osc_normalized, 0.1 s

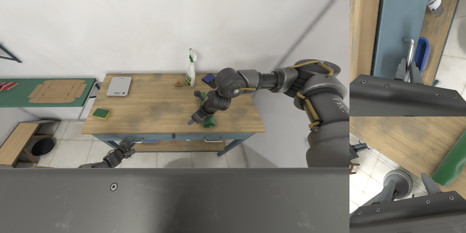R 434 -108 1022, 16 28 -95, 71 -70 -9, 70. L 394 292 758, 71 -26 -65, -67 0 -74, 12. Base. Head 0 59. Camera 117 0 1572, 52 0 -86, 0 -100 0

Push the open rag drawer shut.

[0.000, 0.000, 0.000, 0.000, 0.000, 0.000, -0.27, 0.006, 0.000, 0.000, 0.000, 0.000, 0.000, 1.00, 0.000, 0.000, 0.000, 0.000, 0.000]
